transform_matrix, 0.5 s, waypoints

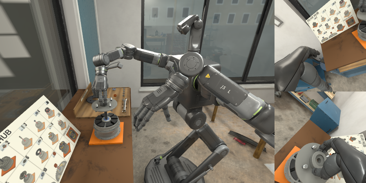R 517 34 226, 0 -1 -100, 18 98 0, 49, tips 15 13 125, 24 76 125, 6 78 125, -10 42 56, -22 42 51. L 359 363 301, 0 0 -100, -100 0 0, 96, tips 15 12 123, 21 -106 124, 4 -106 125, -13 -107 122, -28 -104 102. Base. Camera 511 765 617, -21 -88 -43, -97 23 0
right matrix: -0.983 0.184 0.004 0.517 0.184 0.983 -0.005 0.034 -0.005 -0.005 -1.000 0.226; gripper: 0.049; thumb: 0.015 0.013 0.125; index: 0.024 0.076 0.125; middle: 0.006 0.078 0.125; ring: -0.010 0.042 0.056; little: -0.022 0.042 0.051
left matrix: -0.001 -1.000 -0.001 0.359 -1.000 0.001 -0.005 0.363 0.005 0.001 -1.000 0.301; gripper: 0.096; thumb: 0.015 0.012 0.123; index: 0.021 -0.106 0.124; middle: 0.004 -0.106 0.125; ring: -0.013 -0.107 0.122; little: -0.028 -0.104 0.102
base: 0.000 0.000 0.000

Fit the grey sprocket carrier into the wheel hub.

right matrix: -0.983 0.184 -0.003 0.516 0.184 0.983 0.003 0.036 0.004 0.003 -1.000 0.192; gripper: 0.035; thumb: 0.020 0.061 0.107; index: 0.021 0.049 0.118; middle: 0.005 0.052 0.116; ring: -0.010 0.043 0.056
left matrix: 0.001 -1.000 0.004 0.359 -1.000 -0.001 0.001 0.364 -0.001 -0.004 -1.000 0.301
